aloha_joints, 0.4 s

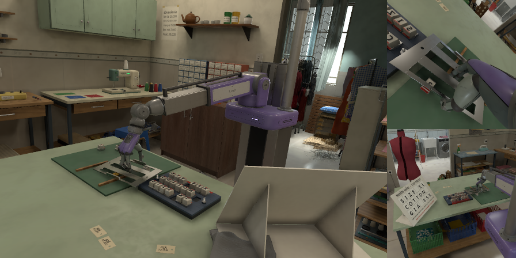R joints 8 80 214 11 -61 -21, 772 -61 39, -28 1 -96, 94 18 -28, 55, tips 15 12 122, 24 82 123, 6 82 123, -9 31 75, -17 31 65. Torso joints 668. Base. Camera 1357 857 518, -68 -68 -27, -72 69 8
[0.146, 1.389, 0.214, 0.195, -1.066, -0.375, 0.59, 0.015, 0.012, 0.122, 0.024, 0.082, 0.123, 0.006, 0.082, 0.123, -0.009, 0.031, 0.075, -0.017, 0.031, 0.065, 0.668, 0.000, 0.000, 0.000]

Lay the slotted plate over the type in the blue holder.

[0.146, 1.401, 0.209, 0.197, -1.063, -0.376, 0.43, 0.017, 0.044, 0.113, 0.023, 0.064, 0.121, 0.006, 0.063, 0.118, -0.009, 0.029, 0.068, -0.016, 0.030, 0.060, 0.668, 0.000, 0.000, 0.000]
